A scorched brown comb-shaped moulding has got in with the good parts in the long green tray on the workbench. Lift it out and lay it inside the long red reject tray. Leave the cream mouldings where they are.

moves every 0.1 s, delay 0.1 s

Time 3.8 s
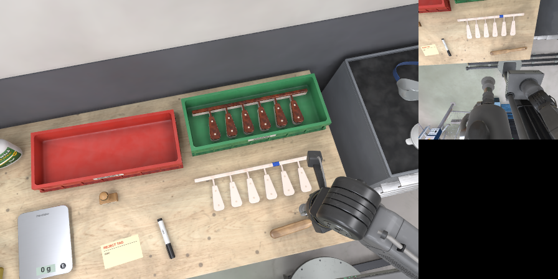C571 R549678273495599510593501536040e623666227

B496567491
B496565492
B496561492
B496556492
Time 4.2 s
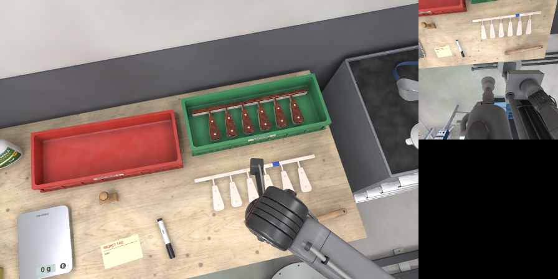C571 R522678270495599511594501534040e594666222

B495550493
B495544494
B497537495
B498529496
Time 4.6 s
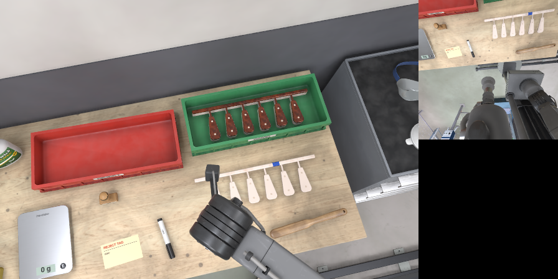C571 R503678267495599511595501532040e573666218

B497521497
B498513498
hold
hold
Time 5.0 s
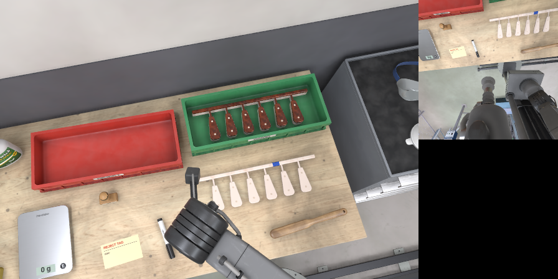C571 R496678266495599511595501531040e563666216

hold
hold
hold
hold
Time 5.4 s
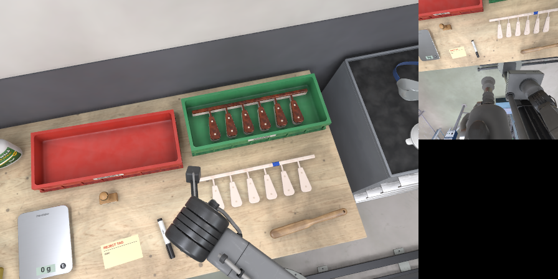C571 R496678267495599511595501531040e564666216

R501500500
R503503505500501500500
R506506510500502501500
R511510518501504502500
R517514526502506503500
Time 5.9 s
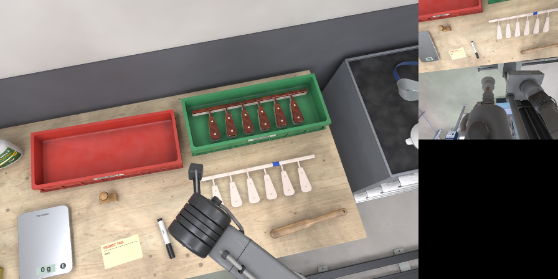C571 R497679269495599511596502529040e564665216

R521519532503508505500
R523523536505510507500
R524523536507511508500
R524524535508512509500
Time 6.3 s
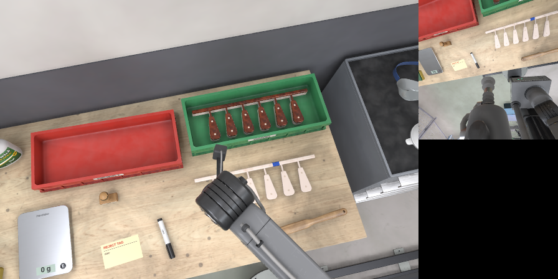C571 R506687282489598516598508518040e571663215

R522524534508512510500
R522523532509512510500
R521522530509512510500
R521522530509513509500
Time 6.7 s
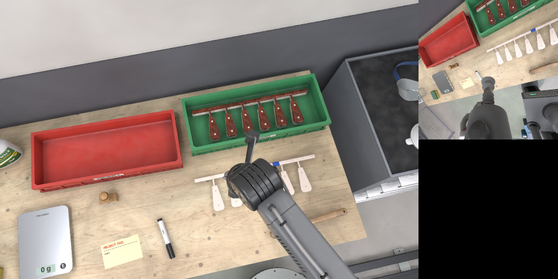C571 R516698297480593531598521502040e577662212

R520524531509513509500
R521525531508513509500
R522526531508513509500
R522528533507514509500
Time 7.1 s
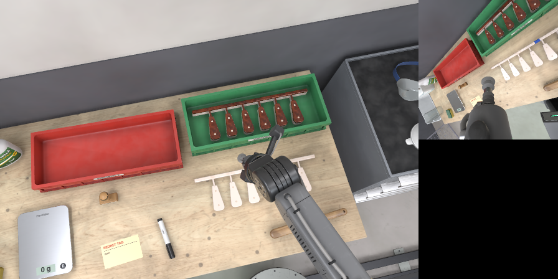C571 R525708311475585546593535486040e579661212

R522529534505514508500
R522531534504513506500
R522532534502512505500
R522533533500511505500
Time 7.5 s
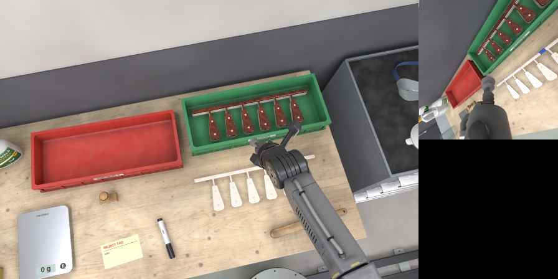C571 R535721326476578558583547471040e578663218

R521534533500511504500
R520534532500510503500
R519535532501507502500
R518536532501505500500
